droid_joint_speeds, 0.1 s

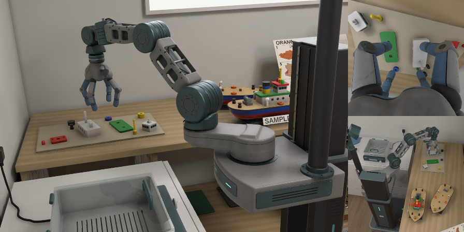R joints 35 18 37 62 2 82 -22, 479 -473 129, -1 0 -100, 85 -53 -1, 98, tips 0 -59 158, 58 0 158, 0 58 158, -58 0 158. Torso joints 576. Base. Camera 548 1013 557, -22 -92 -32, -97 25 -4

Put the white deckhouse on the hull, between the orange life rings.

[0.02, -0.32, 0.45, -0.65, 0.09, 0.19, 0.05, 0.39, 0.000, 0.000, 0.000, 0.000, 0.000, 0.000, 0.000, 0.000, 0.000, 0.000, 0.000, 0.000, 0.000, 0.000, 0.000, 0.00]
